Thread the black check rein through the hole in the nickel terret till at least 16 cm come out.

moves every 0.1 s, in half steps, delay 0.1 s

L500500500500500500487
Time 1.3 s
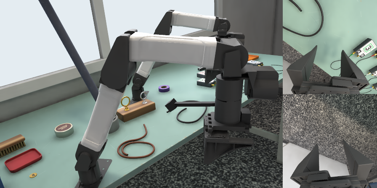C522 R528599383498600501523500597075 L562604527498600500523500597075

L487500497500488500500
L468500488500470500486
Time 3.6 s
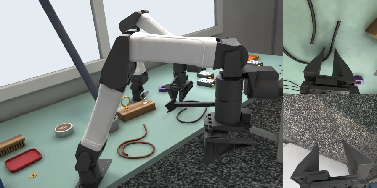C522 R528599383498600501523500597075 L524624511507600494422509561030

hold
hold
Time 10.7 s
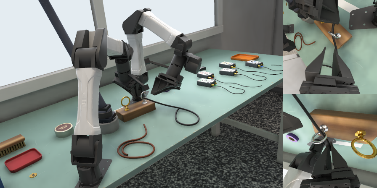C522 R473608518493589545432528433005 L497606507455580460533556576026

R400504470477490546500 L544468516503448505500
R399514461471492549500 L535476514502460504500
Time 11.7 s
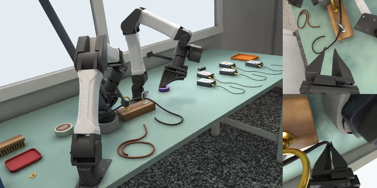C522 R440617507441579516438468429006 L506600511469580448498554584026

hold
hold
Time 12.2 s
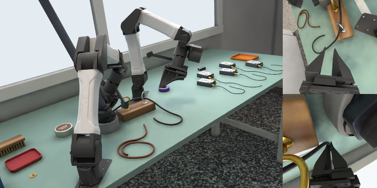C522 R439618507442579517436468430006 L506600511469580448498554584026

R509510523498528490500
R506504518500518494500
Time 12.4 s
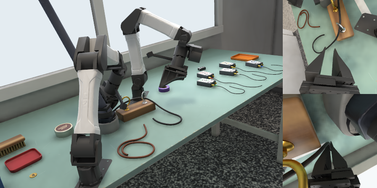C522 R440620509446581522428469438006 L506600511469580448498554584026

hold
hold
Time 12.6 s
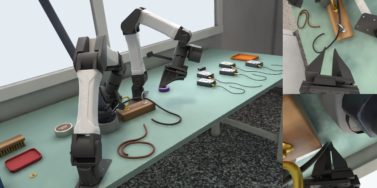C522 R441621510449583524423469444006 L506600511469580448498554584026

hold
R499498504501500498530
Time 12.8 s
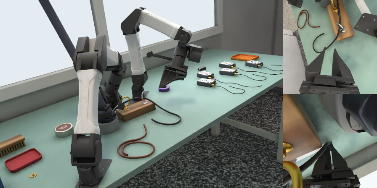C522 R441621511449583525423469444006 L506600511469580448498554584026

hold
hold
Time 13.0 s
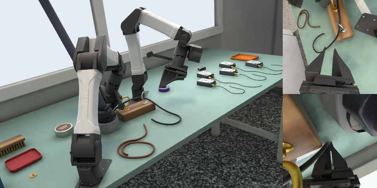C522 R441621511450583525423470444006 L506600511469580448498554584026

hold
R516504519
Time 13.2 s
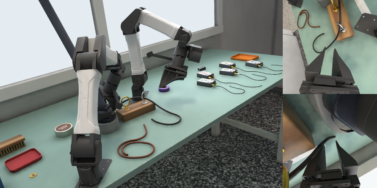C522 R439620509447582522424465445035 L506600511469580448498554584026

R521486515
R524464512
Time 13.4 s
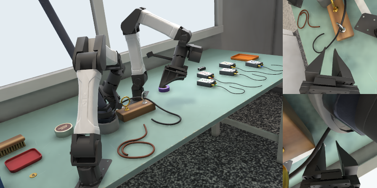C522 R439620509447582522424465445035 L506600511469580448498554584026

R522436511
R515420507
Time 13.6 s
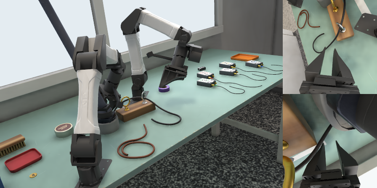C522 R441617510448582523424467445036 L506600511469580448498554584026

R505426507505500494500
R498444506
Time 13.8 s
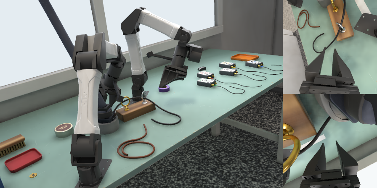C522 R442610510448582524423468444036 L506600511469580448498554584026

R499468504
R499484502
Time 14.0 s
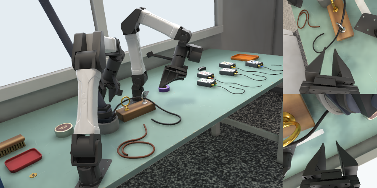C522 R441604511449583525423470444036 L506600511469580448498554584026

hold
hold
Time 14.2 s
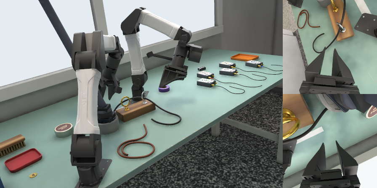C522 R441603511450583525423470444036 L506600511469580448498554584026

R503496503504492493497
R510494506509480484494
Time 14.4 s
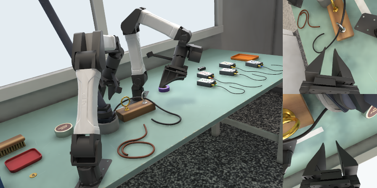C522 R441603511450583525423471443036 L506600511469580448498554584026

R521492510513464472500
R532496509515452463497
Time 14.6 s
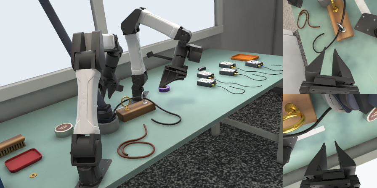C522 R443602512453585524426478436030 L506600511469580448498554584026

R537500505515444460500
R541502501514440459500
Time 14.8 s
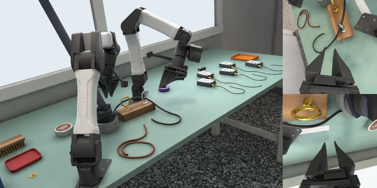C522 R446601513461589522437492423027 L506600511469580448498554584026

R545502499510438461500
R548502496508438462500
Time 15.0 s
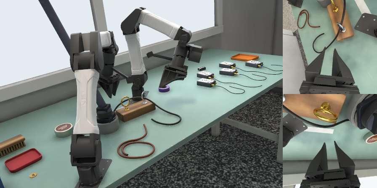C522 R450601512470593518454503411027 L506600511469580448498554584026

R548500493506440465500
R543500489503444469497
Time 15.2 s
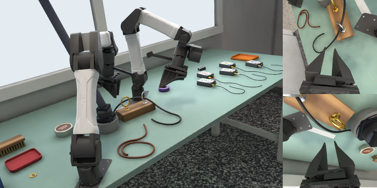C522 R455602512478596515475509404027 L506600511469580448498554584026

R532498490503458479500
R521498491500474487500
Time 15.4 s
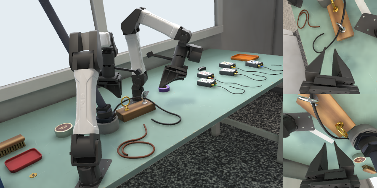C522 R459602511485598512494511401024 L506600511469580448498554584026

R511496496501488493500
R507496498
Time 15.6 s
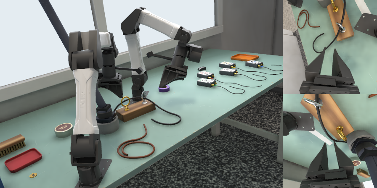C522 R461602510488599511502511401024 L506600511469580448498554584026

hold
hold
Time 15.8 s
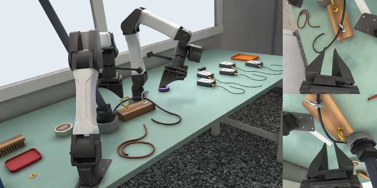C522 R461602510488599511503511401024 L506600511469580448498554584026

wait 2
R507504498496500499500
R511512496490500497500
